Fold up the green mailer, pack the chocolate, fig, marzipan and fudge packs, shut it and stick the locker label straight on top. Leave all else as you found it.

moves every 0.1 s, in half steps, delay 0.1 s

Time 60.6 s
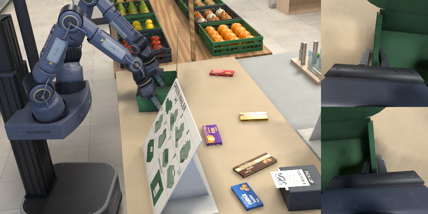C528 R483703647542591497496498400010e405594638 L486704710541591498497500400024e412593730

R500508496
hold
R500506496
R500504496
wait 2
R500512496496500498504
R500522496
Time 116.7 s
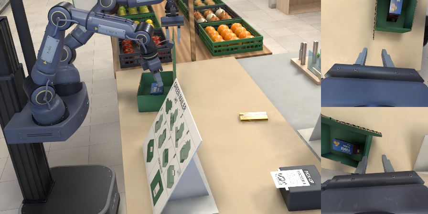C528 R485665631515597521540514409041e402590629 L503660732499595469400500504040e425610756

R522488479500434488500
R524490482501434490500
R525490484501436490500
R526490486500434488500
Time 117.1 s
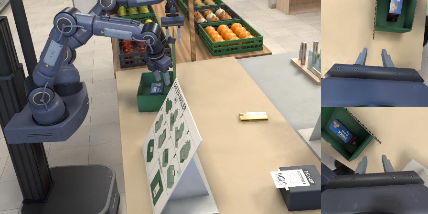C528 R491663627510596528579510439041e409595623 L503660732499595469400500504040e425610756

R526490488500434488500
R527490487500434488500
R525492487498438489500
R516494492500458493500
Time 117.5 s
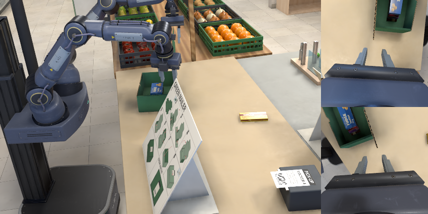C528 R497661624503595531598502483041e418604619 L503660732499595469400500504040e425610756

R505496497501482497500
hold
hold
hold
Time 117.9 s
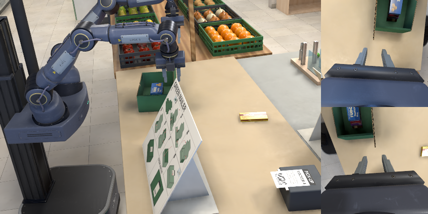C528 R498660624501595531600500496041e420606619 L503660732499595469400500504040e425610756

hold
R501504532499500498506 L497504466499500498507
R504508562 L496508434
R502508567501500497500 L495508432501500497500
R500506552501500497460 L496506446502500499460
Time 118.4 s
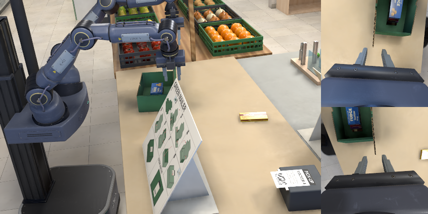C528 R499662632502595531600500496041e419604623 L502662724499595469400501504040e425608753

R499502532 L496502467
R498500515500500500500 L496500483
hold
R498498504
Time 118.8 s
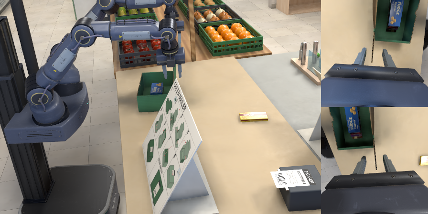C528 R499662638502595531600499496039e419604625 L502662718499595470400501504030e425608751

R498498501
hold
hold
hold
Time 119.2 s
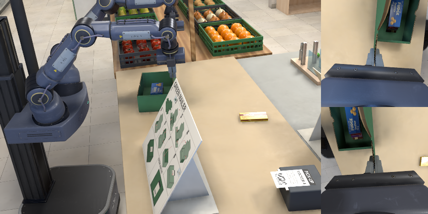C528 R499662638502595531600499496002e419604625 L502662718500595469400501504002e425608751

hold
R499498498500500500504 L497500499500500500504e501496483
Le499490472
Le500492469
Le500492469
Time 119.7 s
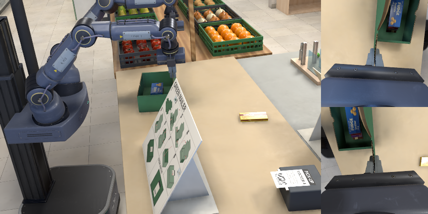C528 R499662638502595531600499497002e420604625 L502662718500595469400501504002e424606747

L497500499500500500500e500494469
Le501496468
Le501498468
R494498499500508500500e495496508 L496500500500494500500e497494473
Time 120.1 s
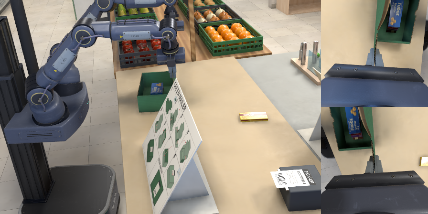C528 R499662638502595531600499497003e420604625 L502662718500595469400501504002e424604741

R490498499500520500500e485482510 L491500501500482500500
R486498500500532500500 L486500500500468500500
R482500502500540500500 L483500499500458500500
R479500504501548497500 L479500497500452500500
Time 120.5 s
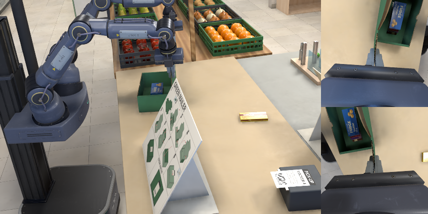C528 R498662638507595530598499480003e414598626 L501662717505595469401501487002e418599740

R478500507501552497500 L478500495502450499500
R479500508502552499500 L479500492499448498500
R480500510502552499500 L479500492499448498500
R479500511501552497500 L479500490499448498500
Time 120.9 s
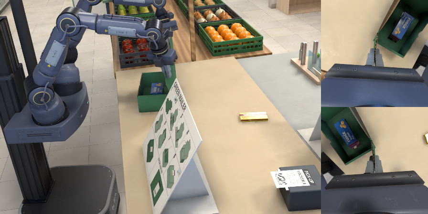C528 R494663640520594526584498446003e404591628 L496662716518594472412502452002e408591739

R480500513501552497500 L478500488499448498500
R481500515501552497500 L480502487499446498500
R482500516502552496500e468484535 L481502486498448497500e465484468
R485502517502552496500e469488541 L483502485498448497500
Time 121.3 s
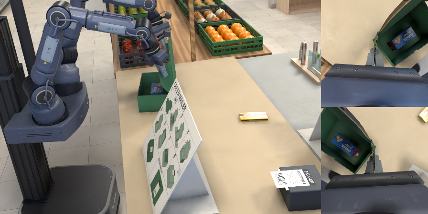C528 R490663642531593518558496418003e395586633 L493663714529593480436503423002e399586734

R485502517502552496500e473490543 L485502484498448497500
R487502517504550495500e477492543 L485502484495450496500
R487502517504550495500e478494547 L487504482495450496500
R489502516504544495500e481500548 L488504484495454496500
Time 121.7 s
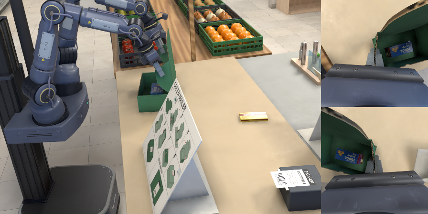C528 R487663646539592507523497403003e389584642 L490663710539592490470503405002e393584726

R491502515506542494500 L489504486496458493500
R485506514504534488500 L485508488495466489500
R479512511504524476500 L479514492495476477500
R471520507502514466500 L472522497496486467500
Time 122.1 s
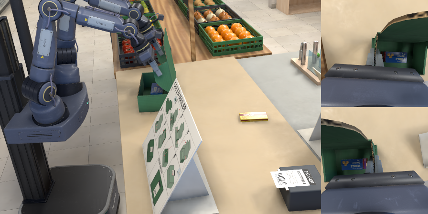C528 R485665649548588498495500400003e382583650 L487664707548588499497500400002e386583719

R469524503501506461500 L468526499497494462500
R469526503500502462500 L469528500498498463500
R472528501499500465500 L472530501499500465500
R475530502497500466500 L475530502499500465500
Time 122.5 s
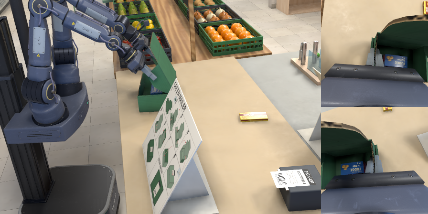C528 R479670650571570496491503400003e374583655 L481670707571570499501497400002e376582712

R478528500497498469500 L479528501501502468500
R483526499496498472500 L482526502501502471500
R486524500497498473500 L484524501500500474500e517526442
R488516500500500481518 L488516500500500481500e516520459
